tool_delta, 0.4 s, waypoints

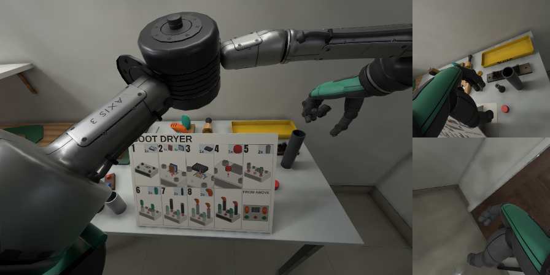R 525 303 71, -1 100 0, 88 1 47, 68, tips 15 5 124, 23 88 126, 6 88 125, -10 40 66, -21 39 60. L 275 245 323, 0 100 0, 35 0 -94, 49, tips 15 -15 125, 24 -79 125, 6 -79 126, -10 -40 66, -22 -39 59. Base. Head 27 33. Camera 538, -4 64 76, 100 6 0

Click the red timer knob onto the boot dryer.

R500500500t500500500i500500500r500500500l500500500 L502489651501500466500t500500500i500500500r500500500l500500500 B500500500
